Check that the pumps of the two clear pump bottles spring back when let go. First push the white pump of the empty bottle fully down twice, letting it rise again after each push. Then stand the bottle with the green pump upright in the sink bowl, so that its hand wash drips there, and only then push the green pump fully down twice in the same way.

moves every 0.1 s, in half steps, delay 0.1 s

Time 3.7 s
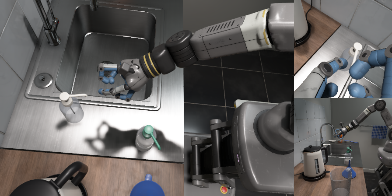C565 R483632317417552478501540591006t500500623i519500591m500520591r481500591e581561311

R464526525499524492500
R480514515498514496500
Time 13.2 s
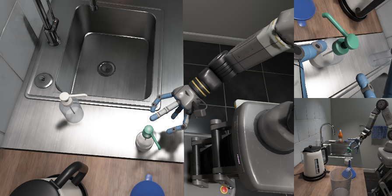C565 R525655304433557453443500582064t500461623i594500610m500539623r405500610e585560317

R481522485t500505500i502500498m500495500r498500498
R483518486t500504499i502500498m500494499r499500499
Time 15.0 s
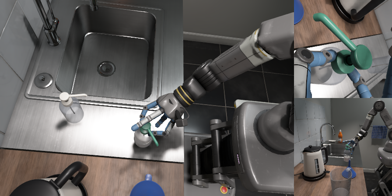C565 R514654300431557456446500584025t500479621i583500619m500517620r416500618e582561313

R430494567500528500500i495500502
R431498573502530501500t500519490r504500502
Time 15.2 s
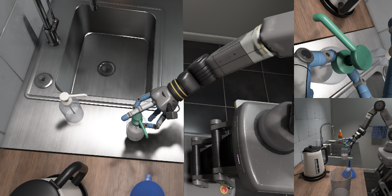C565 R507652306427558463454500589025t500479621i579500620m500517620r420500620e582561314

R435498576502530501500
R439498579500530500500
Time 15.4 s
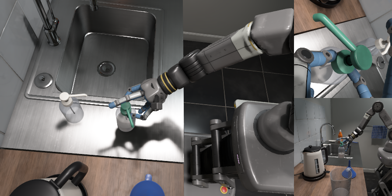C565 R499652314424558471464500593025t500479621i577500621m500517620r421500620e579563315

R442498584500530500500
R445496587502528501500
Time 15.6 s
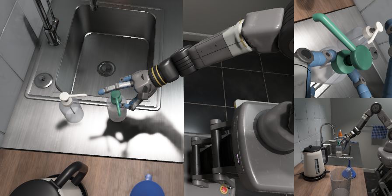C565 R491652323421558479475500597025t500479621i576500621m500517620r423500621e576566317

R449496588500528503500
R454498592499528502500
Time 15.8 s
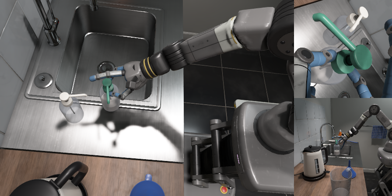C565 R485652332419558488485500599025t500479621i576500621m500517620r424500622e574569319

R458502592500528500500
R461506592502528501500
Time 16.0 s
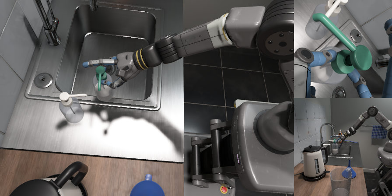C565 R480652342418557495495501600025t500479621i576500621m500517620r424500622e571573322

R468524587502526501500
R474548577500522500500
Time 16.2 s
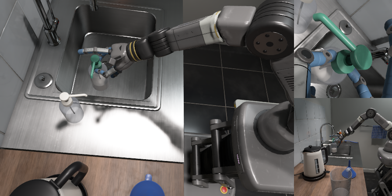C565 R475653353418557504505501600025t500479621i576500621m500517620r424500622e569577325

R483572559500516500500
R492588532502508501500
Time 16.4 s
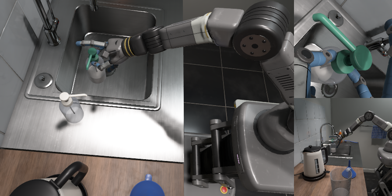C565 R472658361419558511514501599025t500479621i576500621m500517620r424500622e565583328

R499598514502504501500
R502600504
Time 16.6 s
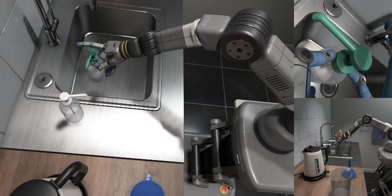C565 R471670365419557514517500599025t500479621i576500621m500517620r424500622e561595331

R504600501
R503596500
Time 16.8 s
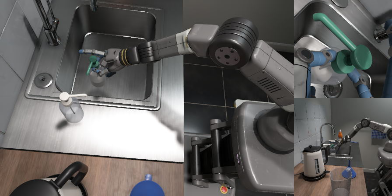C565 R471679366419557514518500598025t500479621i576500621m500517620r424500622e560600332

R503582500
R504566498
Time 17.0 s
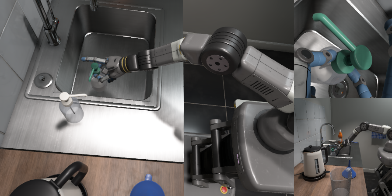C565 R471690366419557514518500598025t500479621i576500621m500517620r424500622e558608333

R503544500
R503534500
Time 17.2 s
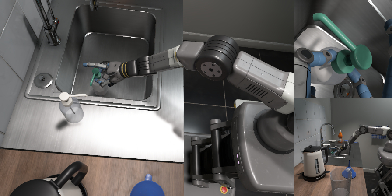C565 R471698366419557514518500598025t500479621i576500621m500517620r424500622e558615333

R503528500
R503524500
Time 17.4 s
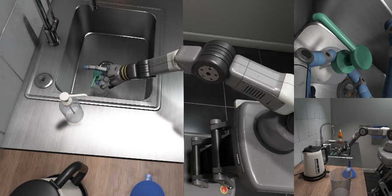C565 R471702366419557514518500598025t500479621i576500621m500517620r424500622e557620333

R503516500
hold
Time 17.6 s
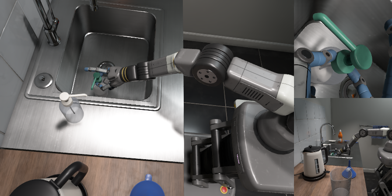C565 R471705366419557514518500598025t500479621i576500621m500517620r424500622e558623333

hold
hold
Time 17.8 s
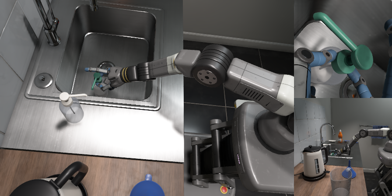C565 R471705366419557514518500598025t500479621i576500621m500517620r424500622e558624333

Rt500514493m500480489r501500500
R503504500t500504498m500494497r501500500
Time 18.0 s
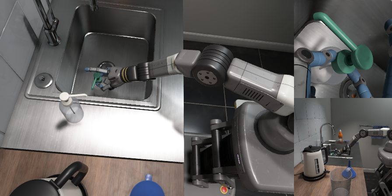C565 R471705366419557514518500598025t500479621i576500621m500517620r424500622e558623333

R503502500t500499500m500501500r499500500
Rr499500500
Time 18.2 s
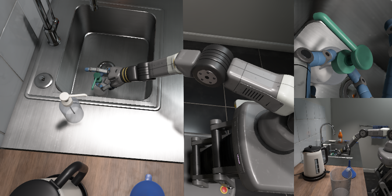C565 R471705366419557514518500598027t500478621i576500621m500518621r425500622e558623333

R501500498t500498500m500502500
R504496498t500499500m500501500
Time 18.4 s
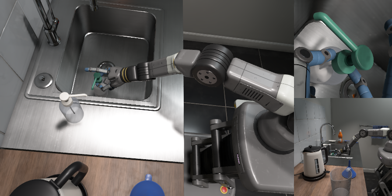C565 R471705366419557514518500598029t500477621i576500621m500520621r424500622e558623333

R518486497t500491501i506500497m500510501r495500497
R531474497i511500494m500512502r489500494
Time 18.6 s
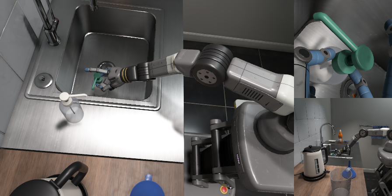C565 R471705366419557514518500598031t500476621i576500621m500521621r424500622e558623333

R538470495t500490501i514500492m500514502r488500493
R540466492t500493501r489500493
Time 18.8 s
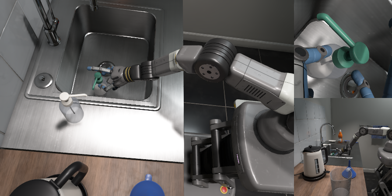C565 R475702365419557514518500598046t500469622i583500618m500529622r417500618e558618334

R543460488497502500500i508500494r491500494
R546452488494504501500i507500495r493500494
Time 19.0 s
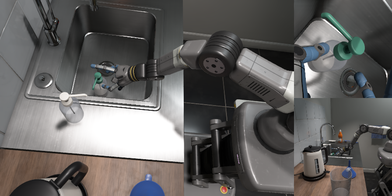C565 R481697364419557515518501598057t500464623i590500613m500535623r409500613e559608335

R547442489489508501500r495500496
R543436491483512502500i504500497m500501500
